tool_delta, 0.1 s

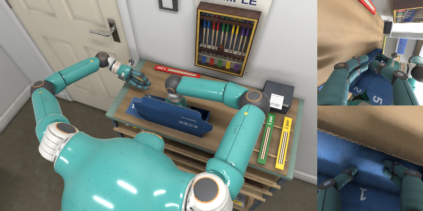R -8 978 586, 1 100 1, 100 -1 0, 60, tips 0 -39 145, 12 38 147, -12 38 147. L -139 914 730, 84 41 -35, 38 -91 -15, 8, tips 0 13 145, 12 -12 147, -12 -12 147. Base. Camera 1855, -8 83 55, 100 9 0

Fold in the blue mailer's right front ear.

R499501509500499500499t500500500i500498501m500500501 L498489508497500500499t500500500i500500500m500500500 B500500500
